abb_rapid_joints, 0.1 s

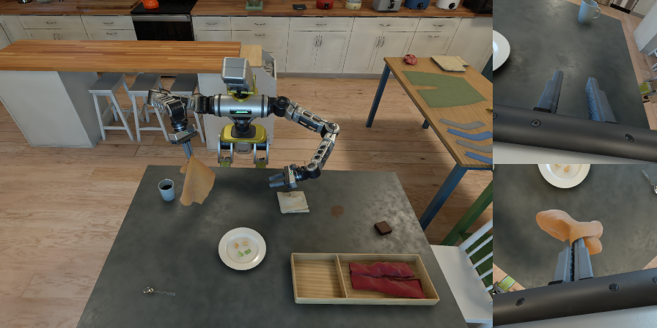R joints 129 37 -105 76 -63 85 -19, 533 -187 402, 29 22 -93, 82 -55 13, 2. L joints 63 63 -73 92 145 -61 -82, 450 174 169, 1 -92 -39, -100 -4 6, 32. Torso joints 361. Base. Camera 1451 108 1210, -73 -4 -68, -5 100 -1
T_ROB_R: MoveAbsJ [128.6,37.4,-104.9,75.7,-63.3,85.4,-19.2], vmax, fine, tool0;
T_ROB_R: g_MoveTo 2.3;
T_ROB_L: MoveAbsJ [62.9,63.5,-73.2,92.0,145.5,-61.3,-82.0], vmax, fine, tool0;
T_ROB_L: g_MoveTo 32.4;
Set_torso [361.4];
Set_base [0.0,0.0,0.0];

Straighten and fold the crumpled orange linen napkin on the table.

T_ROB_R: MoveAbsJ [129.7,36.2,-102.6,79.8,-61.1,87.0,-18.7], vmax, fine, tool0;
T_ROB_R: g_MoveTo 5.2;
T_ROB_L: MoveAbsJ [61.6,59.8,-72.0,90.5,146.2,-61.9,-86.0], vmax, fine, tool0;
